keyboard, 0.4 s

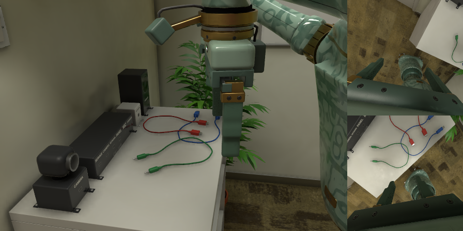R 105 248 783, -6 100 6, 69 0 72, 54. L 62 191 391, 0 100 0, 2 0 100, 110. Base. Camera 1280, -2 41 91, 100 4 0

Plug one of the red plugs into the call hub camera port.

R> a6 f28 w37 i3 e29 j2 x14
